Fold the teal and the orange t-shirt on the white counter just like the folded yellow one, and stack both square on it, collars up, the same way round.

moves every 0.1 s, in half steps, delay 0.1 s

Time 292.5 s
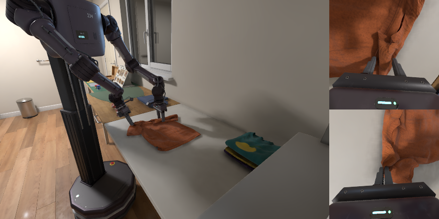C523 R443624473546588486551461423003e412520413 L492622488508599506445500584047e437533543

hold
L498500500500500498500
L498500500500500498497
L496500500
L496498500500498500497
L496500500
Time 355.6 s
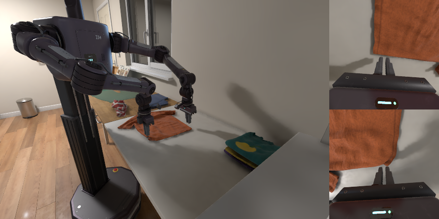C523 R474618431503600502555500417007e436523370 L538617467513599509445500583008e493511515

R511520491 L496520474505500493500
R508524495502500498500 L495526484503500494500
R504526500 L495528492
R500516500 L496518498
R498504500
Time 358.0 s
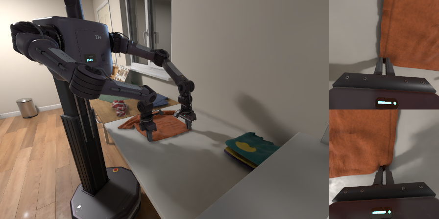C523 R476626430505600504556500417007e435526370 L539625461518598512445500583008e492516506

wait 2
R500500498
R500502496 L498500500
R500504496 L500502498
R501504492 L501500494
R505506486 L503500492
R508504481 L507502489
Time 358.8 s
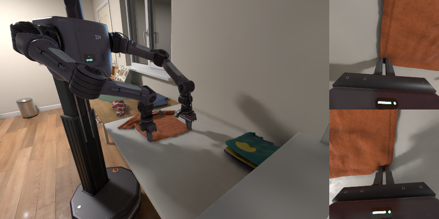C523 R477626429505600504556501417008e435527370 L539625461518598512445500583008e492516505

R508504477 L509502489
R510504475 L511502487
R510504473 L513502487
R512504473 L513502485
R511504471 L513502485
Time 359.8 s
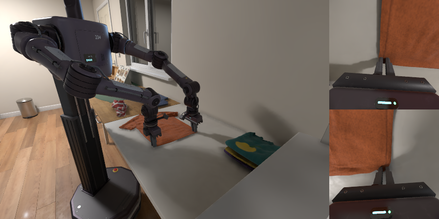C523 R484626417505600505556501417008e433524366 L547626453517598512445500583008e491519491

R513504467 L515502483
R513504467 L515502483
R513504469 L513506485500500500500
R513504469 L508502477498498500500
R513504471e500498500 L508500481500500498500e465520449
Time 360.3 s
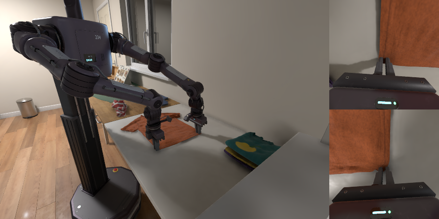C523 R488626409505600505556501417008e433523364 L552626449517598512445500583007e485522475

R511504471 L511500491
R510506477 L506500497
L494500501502502502500
R499504494
L494500505
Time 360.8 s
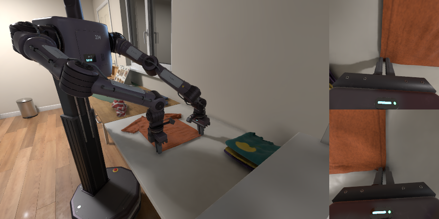C523 R491626404505600505556501417008e433522363 L555626445517598512445500583008e480525468

hold
Le507492505
R498500496 L494496505
R498490498e502488504 L494486505e502484502
R498474498e503472506 L494468505e498474498
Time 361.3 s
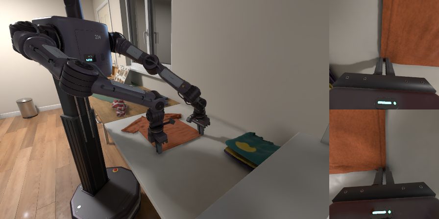C523 R491626403505600505556501417008e433522363 L555626445517598511445500583008e481523469

R498456500e502460504 L492450505e500458500
R494444503e502454500 L488440505e507446505
R496446502e502456502 L490442505e506450503
R498456500e502460504 L490452505e498460498
R498460498e503460506 L492456505e496464496
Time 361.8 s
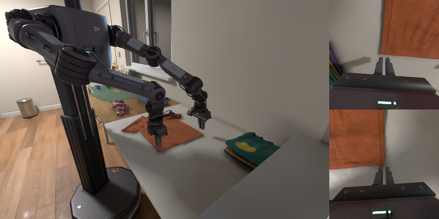C523 R491615403506600504556500417007e433511362 L555614445518598511445500583008e483511470

R498460498e503460506 L492458505e493466495
R498458500e503460506 L490454505e494464497
R496456502e503458506 L488452505e496462496
R496458502e505458506 L490454505e493466495
R498468500e505464510 L490464505e487478491
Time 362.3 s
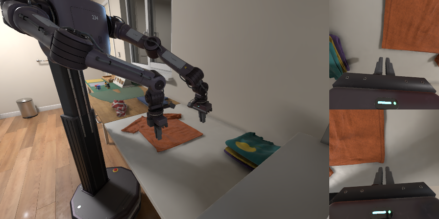C523 R491603403505600504556501417007e433500362 L555603445517598511445500583008e483499470

R498482500e503478510 L490480505e487492491
Le491500495
hold
hold
hold
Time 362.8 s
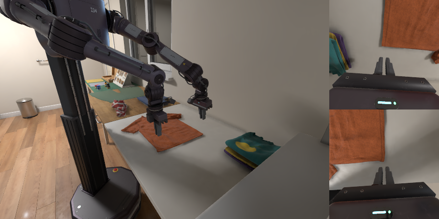C523 R491599403505600504556501417007e433495363 L555599445517598511445500583008e481496469

R496498498500500498534 L491494507500500500533
R490498497 L477498512500496500500
R482498496498496500500 L461498514500494500500
R480496496498494502500 L457490510498496502500
R482496496500494500500 L459490510498496502500e527480552
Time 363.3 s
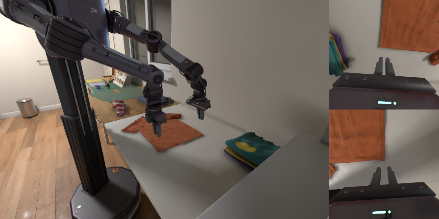C523 R489599403506600504557500418026e432495362 L552599446517598512443500582008e485492474

R478498496500494500500 L447496513498494502500e519492555
R467498491498490500500 L429498514496492502500e520490564
R459498488498488500500 L421496515496488504500
R457498488498488502500 L415498516496488504500
R459498488500488502500 L417498515496488502500
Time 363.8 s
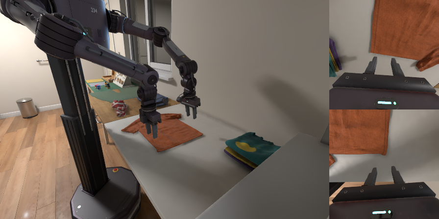C523 R482599401505600503563499422041e428494356 L537598450514598510437501577041e493486493

R461498487500488500500 L419498517496488504500
R459498488498488500500 L419498515496488504500
R459498490498488502500 L419500515496488504500
R461498489498488502500 L419500517496488504500e499498530
R461498489500488500500 L419498519496488504500e497502530
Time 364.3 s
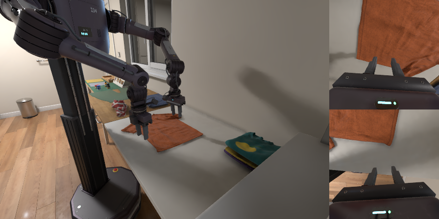C523 R471599398503600502572499430041e423492350 L515598454510599508428502570041e493486508

R459498490500488500500 L421498517496488502500e495506531
R459498488498488502500 L419500517496488502500
R461498487498488502500 L421498515496488504500
R461498489498488500500 L421498515498488504500
R459498490498488500500 L421498517498488502500
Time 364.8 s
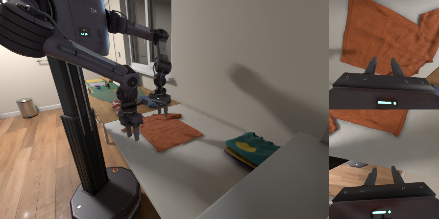C523 R461598395502600502579499439041e418491344 L494598459507600505421502561041e492487517

R459498488500488500500 L421498517496488502500
R461498487500488502500e485490485 L421500517496488504500
R461498489498488502500e489488487 L421500517496488504500
R461498489498488500500e485490487 L421498517496488504500e493510513
R459498490498488500500 L421498517496488502500e493510511
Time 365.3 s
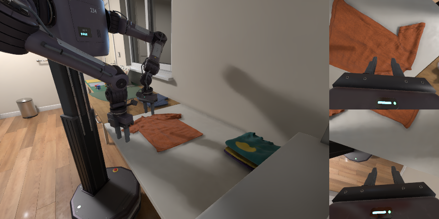C523 R450598392501600501586499449041e412489340 L472598464503600503414501551041e489490524

R461498489498488502500 L421498515496488502500
R461498487498488502500 L419500515496488504500
R469498491500490500500 L439500513498492502500
L470498507498496500500
hold
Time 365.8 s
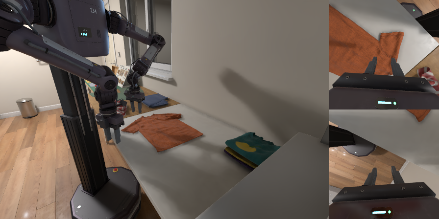C523 R440598389501600500591499458041e407487336 L452597468501600500409500542041e486494527

hold
hold
hold
L498500502
R496498502 L498502502
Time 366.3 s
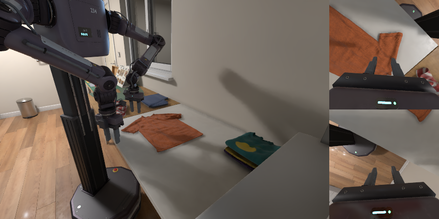C523 R440598389500600500591500459041e407487336 L452597468500600500409500541041e486494527

R496498502
hold
hold
hold
B500498505
B501493513
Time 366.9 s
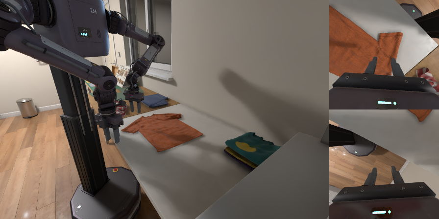C523 R440598389500600500591500459041e407487336 L452598469500600500409500541041e486494527

B503488524
B504483533
B504479542
B505475549
B506472557
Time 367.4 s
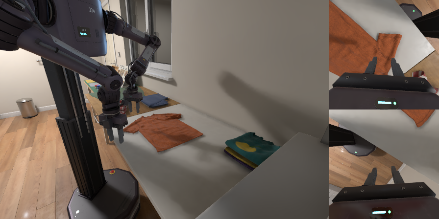C523 R445598388500600500595500468041e417487332 L449598469500600500405500532041e477494530

B507469563
B508467569
B509465573
B509463576
B510461578
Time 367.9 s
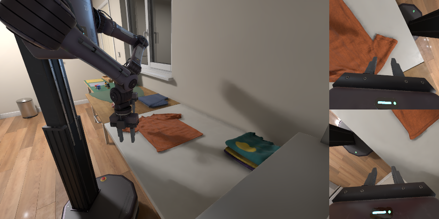C523 R458598388500600500600500492041e445487327 L442598467501600500400501507041e454494534

B510461580
B510462579
B509463577
B509463575
B508465571
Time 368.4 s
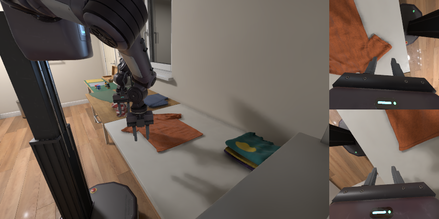C523 R474598392500600500597500522041e479487330 L435598463501600500403501477041e426494530

B508468566
B507471560
B506474553
B504478545
B503482537
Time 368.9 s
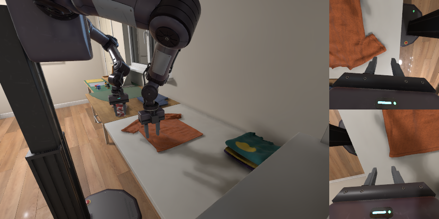C523 R485598399500600500589500546041e505487340 L430598458500600500411500454041e405494521

B503487528
B502491518
B501496508
hold
hold
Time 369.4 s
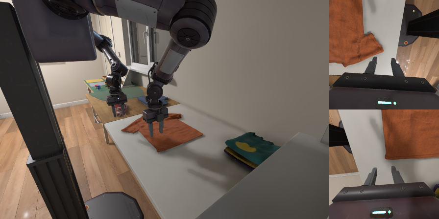C523 R488598402500600500584500554041e515487346 L428598456500600500416500446041e397494517

hold
hold
hold
R503518508 L508518501
R505538516500498500500 L514538505500498500500
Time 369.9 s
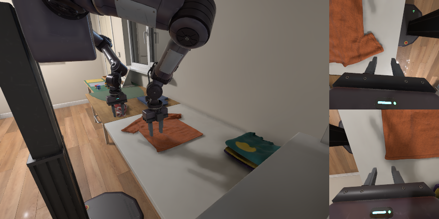C523 R488598403500600500584500554041e514487346 L428598456500600500416500446041e397494517

R506546520 L514548505
R506546518500498500500 L512546505
R503546512 L508546503500498500500
R501546508 L506546501
R501546506 L504546500
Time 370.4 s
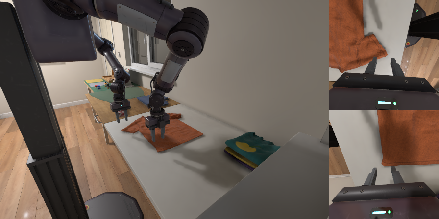C523 R490610407500600500584500555041e512494352 L432610458500600500417500445041e400500514

R502546504 L504546500e515518487
R502546504500498500500e488522525 L502546500e517518484
R500544502e488520525 L500544500
R500526500 L498526500
R498508498 L498508500
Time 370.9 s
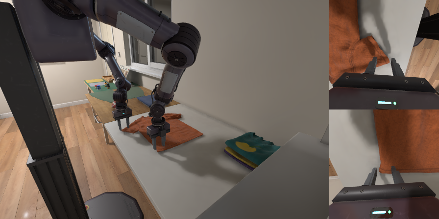C523 R491623408500600500583500556041e509501358 L433623458500600500417500445041e403505509

hold
hold
hold
R500500500 L500500500
R500502500 L500502500
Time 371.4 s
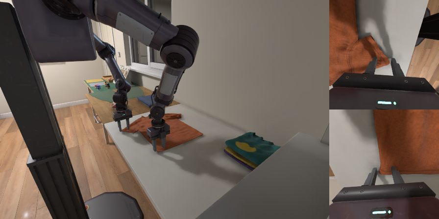C523 R491624408500600500583500556041e509501358 L433624458500600500417500445041e403506509

R498504498 L500504498
R498504498 L498504498
R498504498 L498504498
hold
R500502498 L498502498
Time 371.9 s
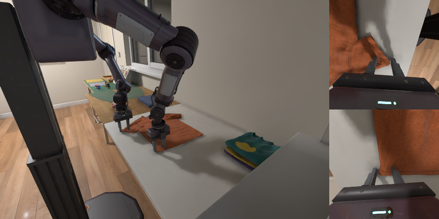C523 R491625409500600500583500556041e509502359 L433625458500600500417500445041e403506509

R500504498
R498504498
R498504498 L500502498
hold
hold
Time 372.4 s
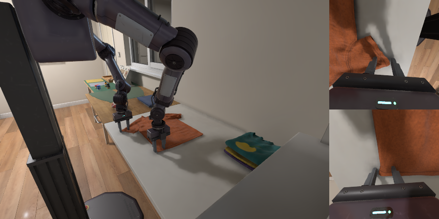C523 R491626409500600500583500556041e508502359 L433626458500600500417500445041e403507508

hold
R498504498500500500497 L498500500500500500497
L498502500
R498502498 L500504500
hold
hold
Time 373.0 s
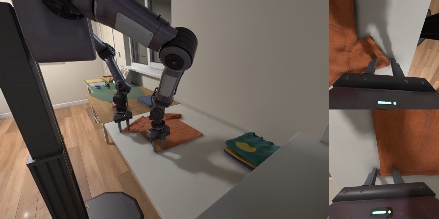C523 R491626409501600500583499555041e508502359 L433626458500600500417501445040e403507508

R498502498500500502497 L496504500500500502497
R498504498
R496504496498500500497 L496504498498500500497
hold
R496502496500500502497 L496504498500500502497
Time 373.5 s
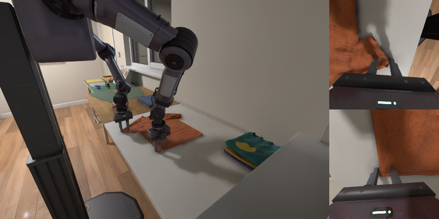C523 R491626409501600500583499555033e508502359 L433626458501600500417501444032e403507508

R496504496500500502500
R498504496500500502497 L496504498500500502497
hold
R496504496498500500497 L496504498498500500497
hold
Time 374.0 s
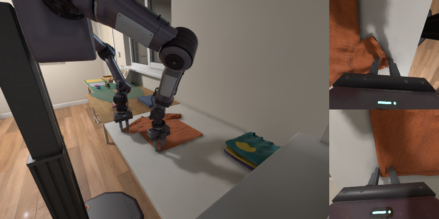C523 R491626409500600501583499555027e508502359 L433626458501600501417501444026e403507508

R496504496498500502497 L496504498500500502497
hold
R496506496500500502497 L496504498500500502497
hold
R495504494500500500497 L496504498498500500497
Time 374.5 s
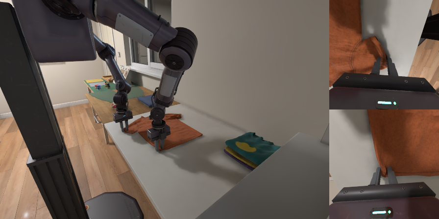C523 R491626409500600500583499555019e508502359 L433626458500600501417501444018e403507508

hold
R496504496498500502497 L494504499500500502497
hold
R496504496500500500497 L496504498500502502497
R496504496500500500500
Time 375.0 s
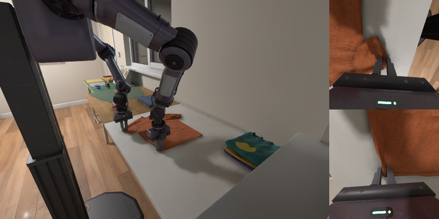C523 R491626409500600500583500555014e508502359 L433626458500600500417501444013e403507508

R496506496498500502497 L496504498498500500497
hold
R496506496500500500497 L496504500500500500497
hold
R497504494 L496506500500500502500
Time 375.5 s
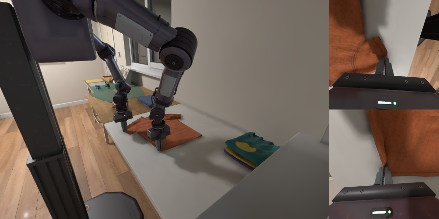C523 R491626409501600500583499555003e508502359 L433626458501600500417501445003e403507508

hold
R500504498 L498504500
L498504502500500500508
R502504498 L500506502
R502504500
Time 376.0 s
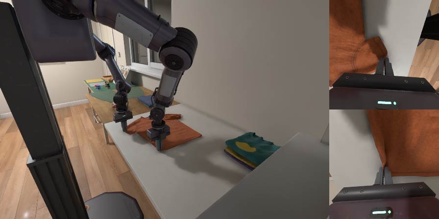C523 R491626409500600500583499556003e508502359 L433626458501600500417500445003e403507508

R504504500 L502504504
R504504502
R504504502 L504504504
R504504502 L504504504
L504504504
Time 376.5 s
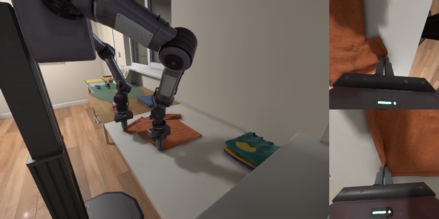C523 R492626409500600500583500556003e508502359 L434626458500600500417500445004e403507508

R504504502 L502506504
R504504502 L502504504
R504504502 L504504504
R504504502 L504504504
L504504504
